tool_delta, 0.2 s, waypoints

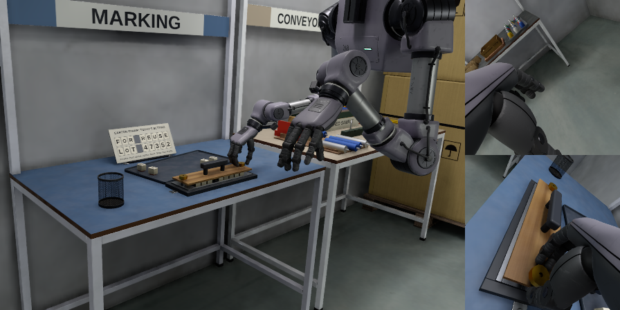R 59 448 1574, 0 100 1, -85 1 -53, 33, tips 15 23 124, 23 71 125, 5 71 125, -11 40 66, -27 38 59. L 167 241 892, 0 100 0, 77 0 64, 96, tips 15 12 123, 26 -105 124, 5 -106 125, -16 -106 122, -40 -102 103. Base. Camera 501, 1 26 97, 100 -5 0

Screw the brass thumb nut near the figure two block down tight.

R499500500499501453499t500500500i500500500m500500500r500500500l500500500 L500500500500500500500t500500500m500500500 B500500500
